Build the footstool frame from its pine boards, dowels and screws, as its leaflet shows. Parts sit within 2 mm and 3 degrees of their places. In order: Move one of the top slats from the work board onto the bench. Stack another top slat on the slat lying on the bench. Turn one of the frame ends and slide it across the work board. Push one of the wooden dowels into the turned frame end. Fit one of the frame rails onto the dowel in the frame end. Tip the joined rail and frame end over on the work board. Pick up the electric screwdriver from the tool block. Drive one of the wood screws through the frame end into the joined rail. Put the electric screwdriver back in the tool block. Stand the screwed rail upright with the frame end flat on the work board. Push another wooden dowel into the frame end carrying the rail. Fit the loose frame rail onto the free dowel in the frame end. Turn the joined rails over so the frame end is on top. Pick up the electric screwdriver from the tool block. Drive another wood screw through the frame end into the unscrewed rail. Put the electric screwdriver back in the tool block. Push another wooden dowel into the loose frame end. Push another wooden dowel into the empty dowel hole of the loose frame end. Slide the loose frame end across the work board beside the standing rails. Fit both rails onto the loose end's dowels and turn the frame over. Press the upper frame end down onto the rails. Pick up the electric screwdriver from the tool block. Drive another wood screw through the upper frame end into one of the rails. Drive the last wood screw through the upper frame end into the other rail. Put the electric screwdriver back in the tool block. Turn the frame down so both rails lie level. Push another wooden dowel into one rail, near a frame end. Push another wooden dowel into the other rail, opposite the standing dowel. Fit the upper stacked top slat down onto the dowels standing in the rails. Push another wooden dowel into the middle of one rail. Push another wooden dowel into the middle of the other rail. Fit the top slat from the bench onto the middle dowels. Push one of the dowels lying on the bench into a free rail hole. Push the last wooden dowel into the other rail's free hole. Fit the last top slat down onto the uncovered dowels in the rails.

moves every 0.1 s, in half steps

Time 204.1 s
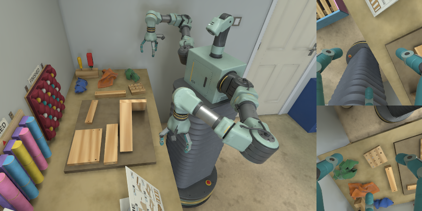C539 R496640582500600501436501423108t500438647i554531646m446531647e558592614 L529658382500600500402500481108t500562646i554469646m446469647e585610341

B513518468
B506509485
hold
hold
hold
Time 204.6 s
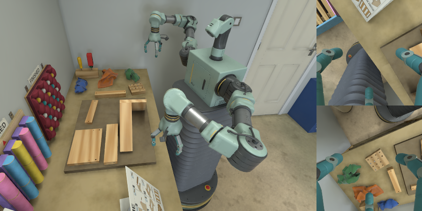C539 R501640582500600501432501427108t500438647i554531646m446531647e566592609 L523658380500600500401500487108t500562646i554469646m446469647e576610336

hold
hold
hold
hold
hold
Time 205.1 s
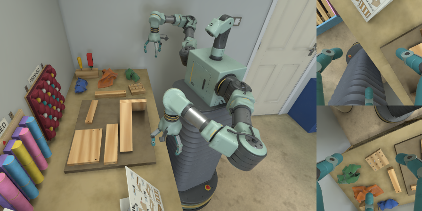C539 R501640582500600501432501427108t500438647i554531646m446531647e565592610 L523658380500600500401500487108t500562646i554469646m446469647e577611336

hold
hold
hold
R493496491497492502500
R480494478494482505500
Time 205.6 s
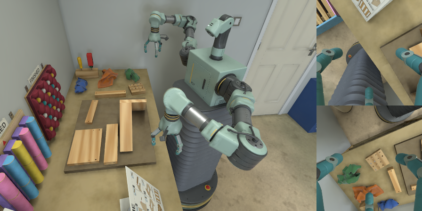C539 R501641582500600501432500427108t500438647i554531646m446531647e565592610 L523658380500600500401500487108t500562646i554469646m446469647e577610336

R458492452486470508500
R441490427481464512500
R427492400478460514500
R424496382479458516500
R427500370483456518500e361554491
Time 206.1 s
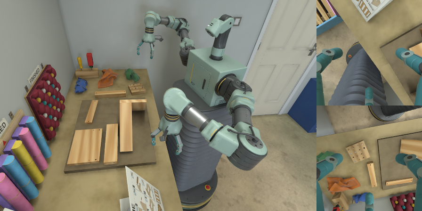C539 R487639565493599487454485412108t500438647i554531646m446531647e548599611 L523658380500600500401500487108t500562646i554469646m446469647e577610336

R433502362488454517500e346562478
R442504357495454516500
R451510356499454516500
R457514353505452514500e301600404
R460516351508452514500e308588376
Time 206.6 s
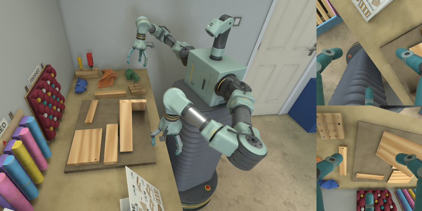C539 R474641534488597480490479403108t500438647i554531646m446531647e511615601 L523658380500600500401500487108t500562646i554469646m446469647e577610336

R467518346514450512500e325556360
R474520346517448509500e354514355
R481522345522446508500e377482355
R485524347525446506500e394466350
R491530348528444504500e410454342 Le498500501
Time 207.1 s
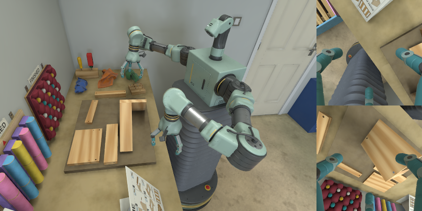C539 R467647501488599489530493405108t500438647i554531646m446531647e479619570 L523658380500600500401500487108t500562646i554469646m446469647e577610336

R494534348530444500500
R496536348533440497500
R501538348535440496500e457454311
R506542351538438493500e476450306
R511546355540438489500e495456301
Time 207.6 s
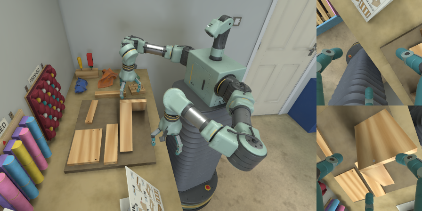C539 R466655467491599511569514429108t500438647i554531646m446531647e466608530 L523658380500600500401500487108t500562646i554469646m446469647e577610336

R513548361542438485500e514472297
R517550365542438483500
R519552374542440480500
R520556386543442477500
R521560400542444475500
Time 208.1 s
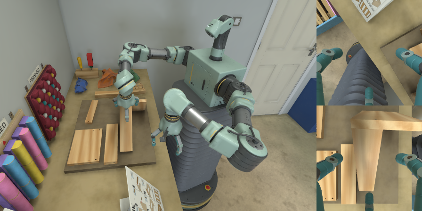C539 R469667439494591540595518474108t500438647i554531646m446531647e474604485 L523658380500600500401500487108t500562646i554469646m446469647e577610336

R521562416539446472500
R517560441533452474500
R511556469526460478500
R506548498516474485500
R502540516508484491500e507542489
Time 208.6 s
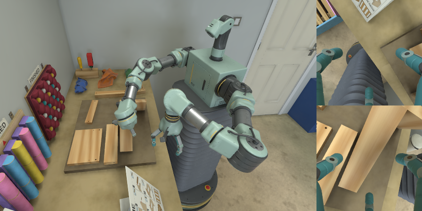C539 R472680426492580560599502510108t500438647i554531646m446531647e491612458 L523658379500600500401500487108t500562646i554469646m446469647e577610336

R500524520
hold
R502500506500500500500
hold
hold
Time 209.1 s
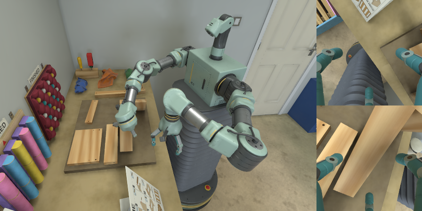C539 R472683428492579561599500513108t500438647i554531646m446531647e490615459 L523658380500600500401500487108t500562646i554469646m446469647e577610336

R501514517
R499530534
R497548548
R495552549
R497546542
